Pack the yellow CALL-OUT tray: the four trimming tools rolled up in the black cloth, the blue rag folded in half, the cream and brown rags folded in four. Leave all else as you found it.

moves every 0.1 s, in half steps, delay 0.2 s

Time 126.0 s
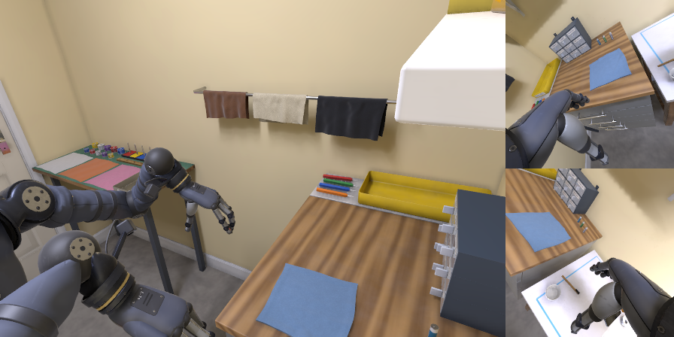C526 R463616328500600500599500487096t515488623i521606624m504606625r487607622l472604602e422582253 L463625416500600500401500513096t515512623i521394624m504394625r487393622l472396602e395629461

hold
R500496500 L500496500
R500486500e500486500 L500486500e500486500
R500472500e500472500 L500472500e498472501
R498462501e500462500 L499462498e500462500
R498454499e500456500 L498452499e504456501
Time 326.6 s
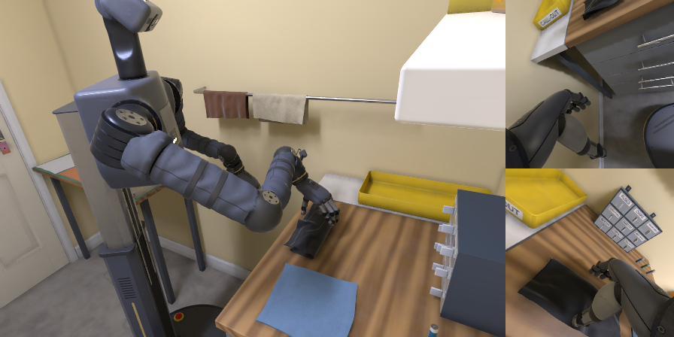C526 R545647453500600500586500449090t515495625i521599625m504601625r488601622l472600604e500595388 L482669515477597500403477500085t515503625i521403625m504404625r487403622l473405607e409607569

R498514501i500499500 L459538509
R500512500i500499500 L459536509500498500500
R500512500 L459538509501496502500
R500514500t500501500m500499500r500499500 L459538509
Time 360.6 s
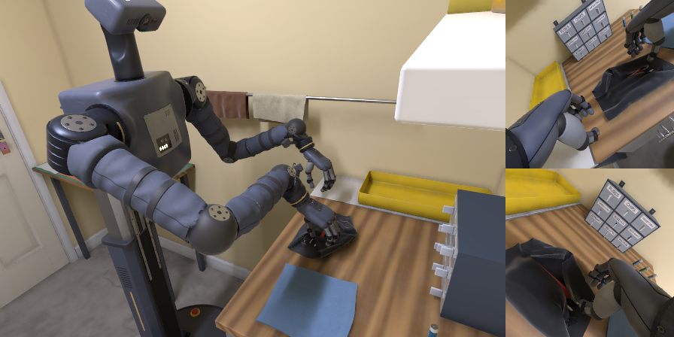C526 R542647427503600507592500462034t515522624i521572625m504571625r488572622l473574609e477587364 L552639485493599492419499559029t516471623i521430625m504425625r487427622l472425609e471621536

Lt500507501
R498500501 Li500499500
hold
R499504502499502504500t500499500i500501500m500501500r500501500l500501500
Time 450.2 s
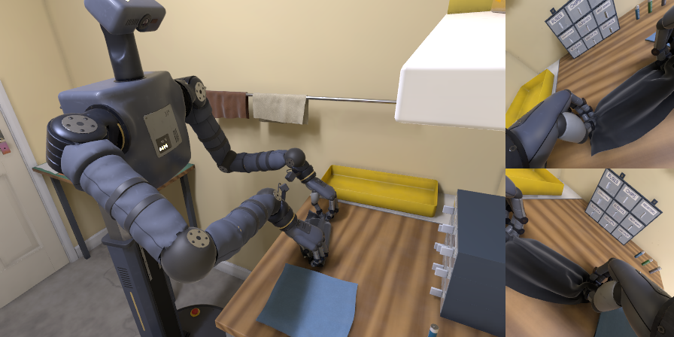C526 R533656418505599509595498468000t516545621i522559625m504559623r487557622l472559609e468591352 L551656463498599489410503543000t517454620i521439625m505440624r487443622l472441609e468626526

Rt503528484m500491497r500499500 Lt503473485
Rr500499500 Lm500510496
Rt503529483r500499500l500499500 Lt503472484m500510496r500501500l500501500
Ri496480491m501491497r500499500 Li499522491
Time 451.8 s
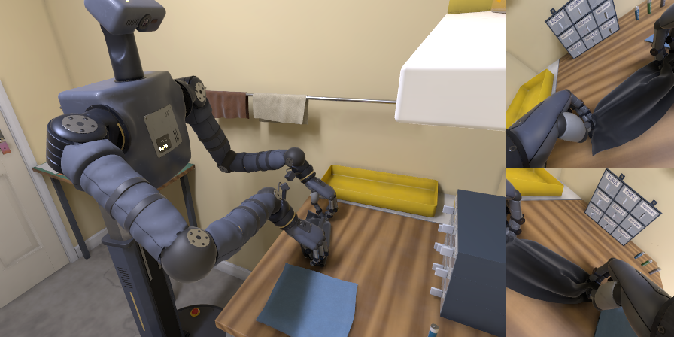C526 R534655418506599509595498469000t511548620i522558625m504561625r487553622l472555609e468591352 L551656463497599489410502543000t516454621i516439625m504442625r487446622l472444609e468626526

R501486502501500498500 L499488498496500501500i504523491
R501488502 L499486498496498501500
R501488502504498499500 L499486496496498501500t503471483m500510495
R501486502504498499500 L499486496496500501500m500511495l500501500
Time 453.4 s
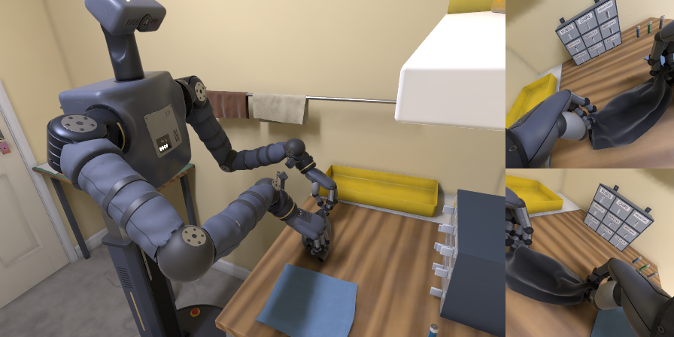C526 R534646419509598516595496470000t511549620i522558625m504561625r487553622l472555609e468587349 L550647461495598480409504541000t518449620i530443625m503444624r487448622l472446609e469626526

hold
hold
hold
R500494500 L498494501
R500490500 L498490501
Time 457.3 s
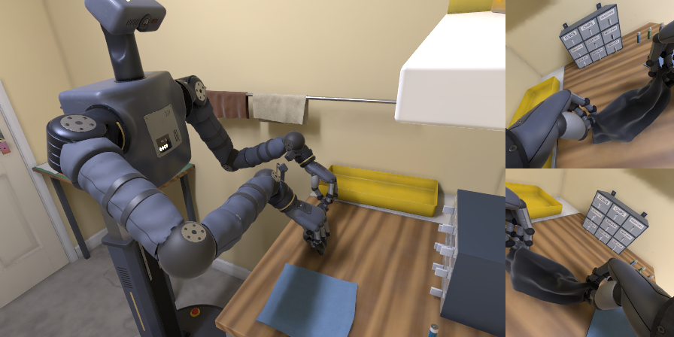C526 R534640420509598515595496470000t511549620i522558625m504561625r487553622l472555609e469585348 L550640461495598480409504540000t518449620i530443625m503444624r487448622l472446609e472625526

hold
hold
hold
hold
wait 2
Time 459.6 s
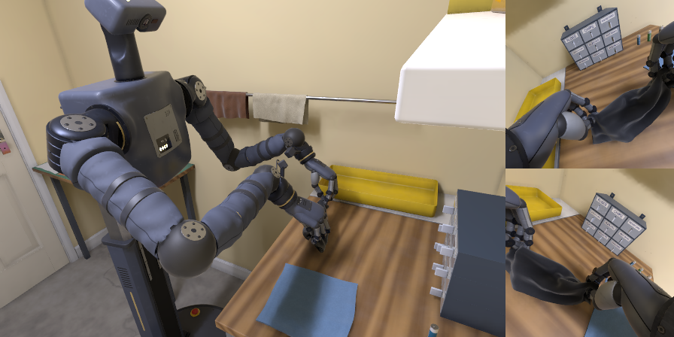C526 R534637420509598515595496470000t511549620i522558625m504561625r487553622l472555609e469584348 L550637461495598480409504540000t518449620i530443625m503444624r487448622l472446609e473625526

hold
hold
hold
R514498507499494498500 L503498510500494500500
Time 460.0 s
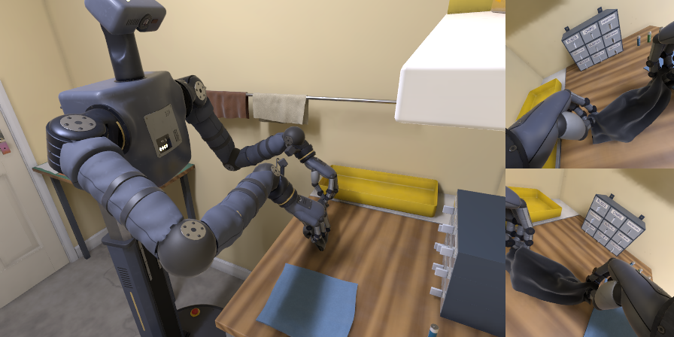C526 R534636420509598515595496470000t511549620i522558625m504561625r487553622l472555609e469583348 L550636461495598480409504540000t518449620i530443625m503444624r487448622l472446609e473624526

R528498513501488498500e513488509 L506498521499486498500
R534498518501486498500 L507500527499484498500
R534498518499486496500 L509500527499484498500
R532498519499486496500 L508498523499482498500
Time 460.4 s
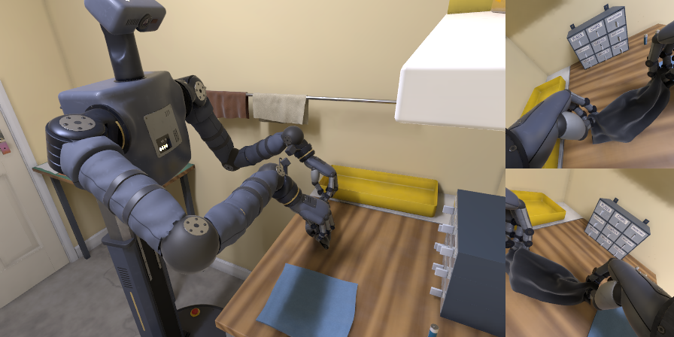C526 R539636422509598516597496475000t511549620i522558625m504561625r487553622l472555609e471582349 L551636464497598479406505534000t518449620i530443625m503444624r487448622l472446609e472625526

R533498516501486498500 L506498523499482498500
R533498516501486498500 L506498521499484498500
R534496518501486496500 L506498521499484498500
R534498520501486496500 L506498523499484498500
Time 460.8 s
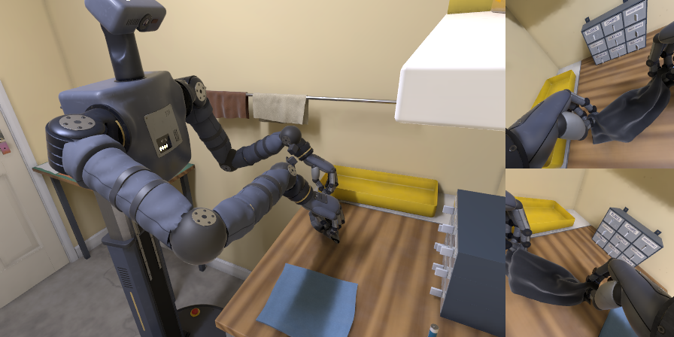C526 R546636426509598517599494486000t512549620i522558625m505561625r487553622l472555609e474581352 L553636469501598479403506522000t517449620i530443625m503444624r487448622l472446609e470625527

R534498520501486496500 L506498523499484498500
R534498520501486496500 L507498521499484498500
R534498520501486496500e516488521 L507498519499482498500
R534498518501486496500 L507498519499482498500
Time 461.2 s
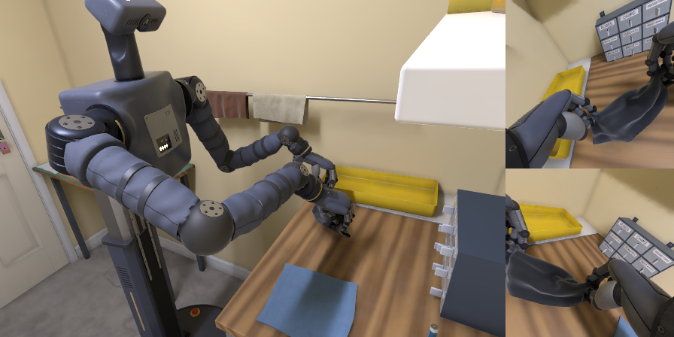C526 R554635430509598518600491497000t512549620i522558625m505561625r487553622l472555609e476580356 L554636474505597478401507510000t517449620i530443625m503444624r487448622l472446609e467626527

R534496520501486496500 L505498519499484498500
R533498522501486498500 L505500519499484498500
R533498522499486498500 L507500519499484498500
R533498522499486496500 L509498518499484498500
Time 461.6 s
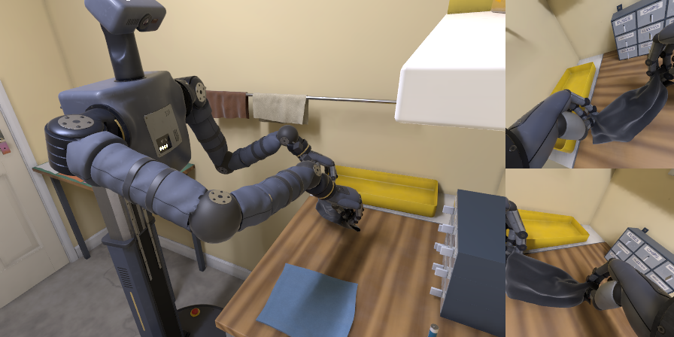C526 R561635435510597520599489508000t512549620i522558625m505561625r487553622l472555609e480578361 L556635478509597479400509497000t517449620i530443625m503444624r487448622l472446609e466627525

R532498521501488496500 L506498517499484498500
R520498511501492498500 L503498510499490498500m501510496
hold
hold
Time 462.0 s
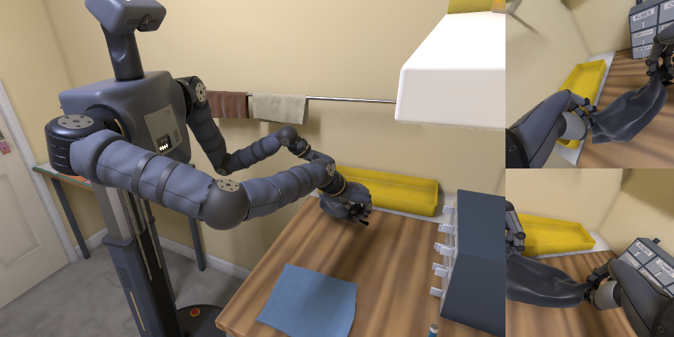C526 R568635440509597521598487517000t512549620i522558625m505561625r487553622l472555609e483577368 L558635482513597479402510485000t517449620i530443625m503444624r487448622l472446609e464628524

Li490519492
hold
Lt505476485i493522491
Li499524490m503512494
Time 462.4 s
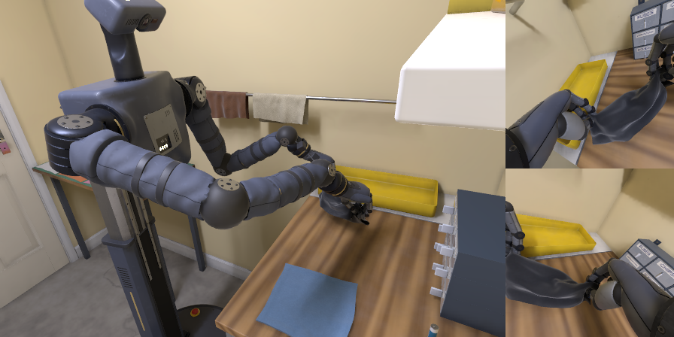C526 R568635440510597521597486518000t512549620i522558625m505561625r487553622l472555609e483576369 L558635482514597479402510484000t514448619i523441626m502443625r487448622l472446609e464628523

Lt508476485i498524489l500501500
Lm502513493r500501500
Li498524489
hold
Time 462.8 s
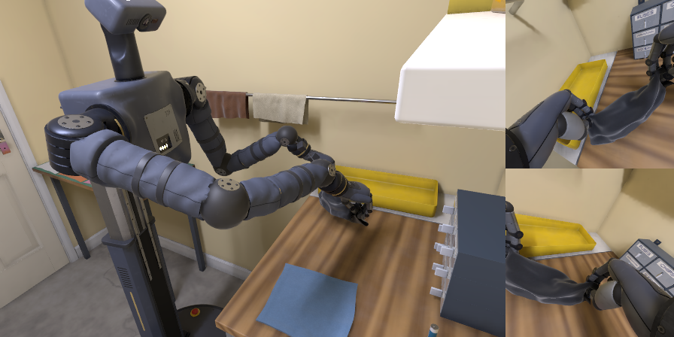C526 R568635440510597521597486518000t512549620i522558625m505561625r487553622l472555609e483577369 L558635482514597479402510484000t512448619i522441626m502441626r487448622l472447609e464628523

R499500498 L501500498
R499500496 B500500502
R499500496 L501498496 B500500504
R499500496500502500500 L501498496500502500500 B500500505
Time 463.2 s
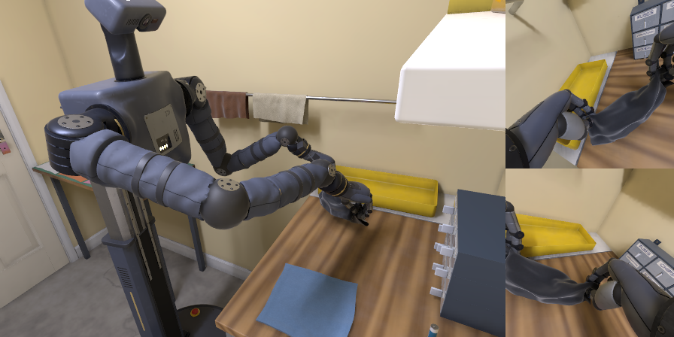C526 R568635439510597521597486518000t512549620i522558625m505561625r487553622l472555609e483577369 L558635482514597479402510484000t513448619i524441626m502442626r487449622l472447609e464628523

R498500492 L500500494 B500500506
R497498490500502500500 L500500492500502500500 B500500508
R498498486500502500500 L501500487 B500500510
R498500484500502500500 L502498485500502500500 B500500511
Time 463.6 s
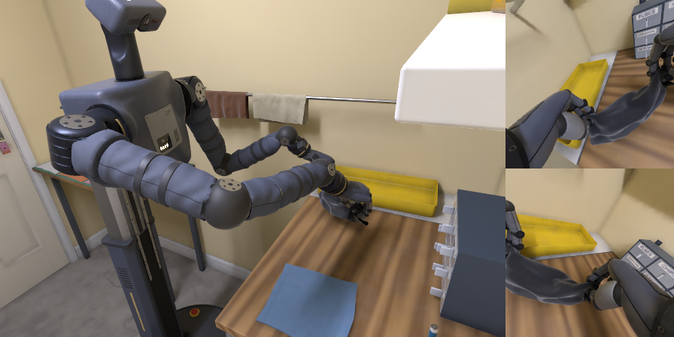C526 R568635441510597521597486518000t512549620i522558625m505561625r487553622l472555609e484577369 L558635483514597479402510484000t513448619i524441626m502442626r487449621l472447609e464628523

R497500482500504500500 L504498482500504500500 B500500512
R498500478500504500500e495494483 L505500478500506500500 B500500513
R497500472500504500500 L504500476 B500500514
R496498470500506500500 L504498474498504501500 B500500515
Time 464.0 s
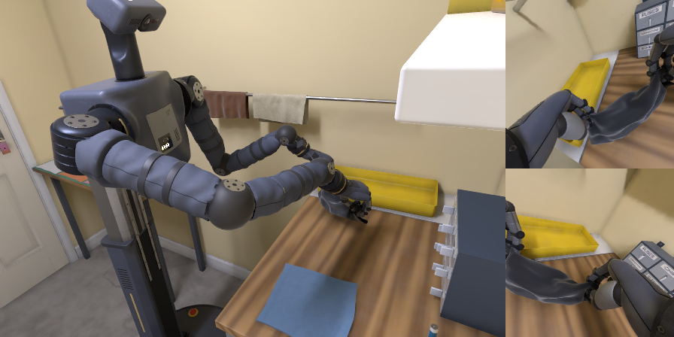C526 R569635443509597522597486519000t512549620i522558625m505561625r487553622l472555609e486577369 L557635485514597480402510483000t513448619i524441626m502442626r487449621l472447609e463628524

R496498470500506500500 L505498470498506501500 B500500516
R498498468500506500500 L506500467500506500500 B500500518
R497500466500506500500 L506500467500506500500 B500500519
R497500464500506500500 L505500466500508500500 B500500520
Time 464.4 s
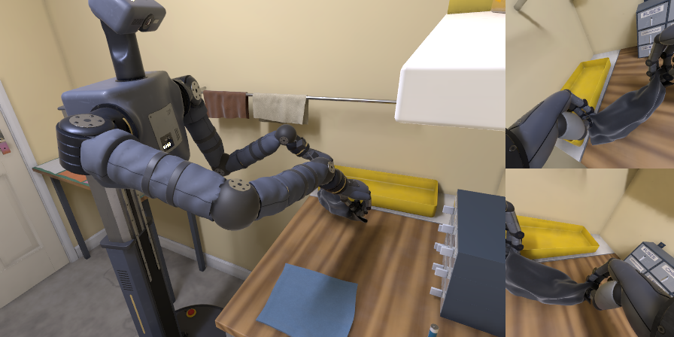C526 R569635443509597522597486520000t512549620i522558625m505561625r487553622l472555609e488576367 L557635485514597479402510482000t513448619i524441626m502442626r487449621l472447609e462628523

R496500460500506500500 L509498463499508498500 B500500520
R495500456500508500500 L508498461499508498500 B500500521
R496500453500508500500e487494466 L508498459500508500500 B500500522
R496498453500508500500 L509498456500508500500 B500500522
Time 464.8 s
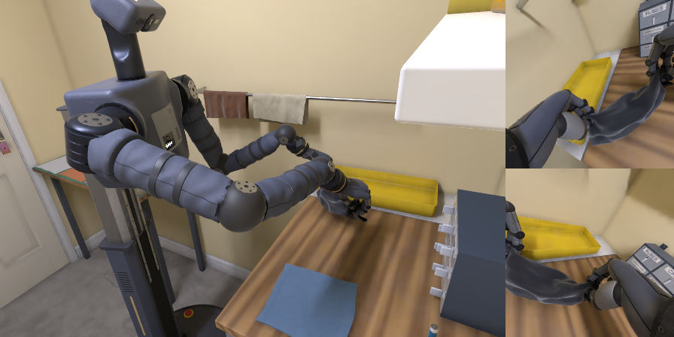C526 R569635445509597522597486521000t512549620i522558625m505561625r487553622l472555609e491577366 L557635487514597479402510481000t513448619i524441626m502442626r487449621l472447609e461628523

R496498453500508500500 L509500456500508500500 B500500523
R496500452500510500500 L509500456500508500500 B500500523
R496498452500510500500 L509498454500510500500 B500500524
R495500450500508500500 L508498452500510500500 B500500524
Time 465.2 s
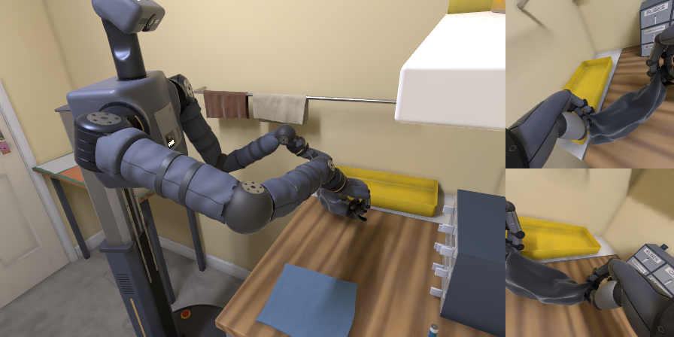C526 R569635445509597522597486521000t512549620i522558625m505561625r487553622l472555609e494577364 L557635487514597480402510481000t513448619i524441626m502442626r487449621l472447609e460628522

R495500448498508501500e484492463 L508498452499510498500 B500500524
R495500448499510502500e485492465 L510500450499510498500 B500500524
R497498447501510502500e482496463 L510500452500508500500 B500500525
R497500447500508500500e482498463 L510500452500508500500 B500500525
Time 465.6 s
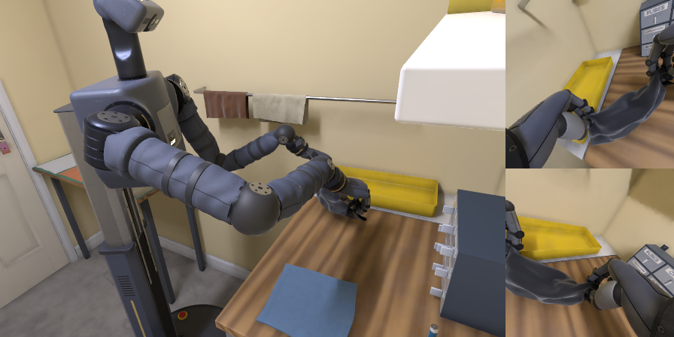C526 R569635446509597521597486521000t512549620i522558625m505561625r487553622l472555609e497576363 L557635488514597480402510481000t513448619i524441626m502442626r487449621l472447609e459627521

R495500448500510500500e482496463 L512498451500510500500 B500500524
R494500446500510500500 L512498449500510500500 B500500524
R496500445500510500500 L510498450498510501500 B500500524
R497500447500510500500 L508500450498510501500 B500500523
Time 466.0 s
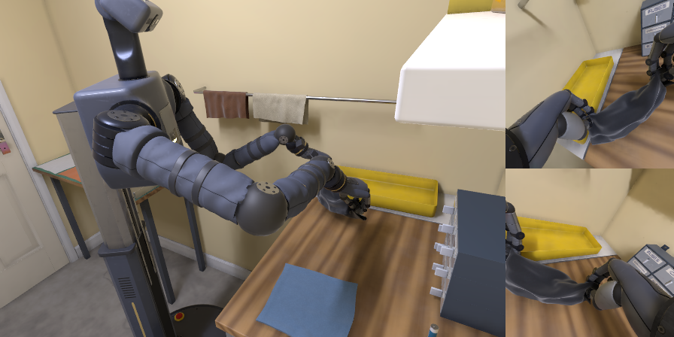C526 R569635446509597522597486521000t512549620i522558625m505561625r487553622l472555609e500576361 L557635488514597480402510481000t513448619i524441626m502442626r487449621l472447609e458626520

R495498450500508500500 L510498452499510498500 B500500522
R495500450500508500500 L511498454499510498500 B500500522
R495500450500508500500 L509498454500508500500 B500500522
R496500452500508500500e484490469 L509500454500508500500 B500500521
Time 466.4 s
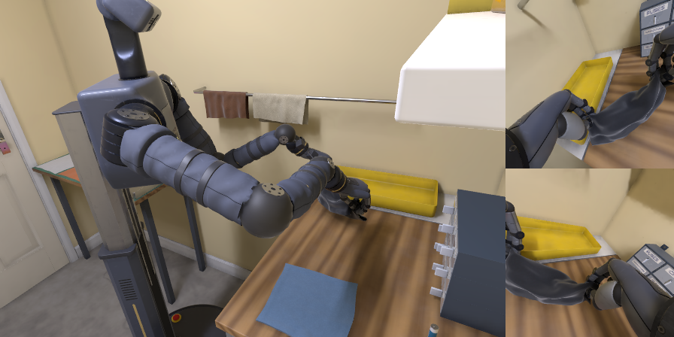C526 R569635445509597522597486521000t512549620i522558625m505561625r487553622l472555609e502576360 L557635487514597480402510481000t513448619i524441626m502442626r487449621l472447609e457625519

R496498453500508500500 L509498456500508500500 B500500520
R497498455500510500500 L508498459500508500500 B500500519
R497500455500508500500 L508500459500508500500 B500500518
R497500457500508500500 L508500461500508500500 B500500517
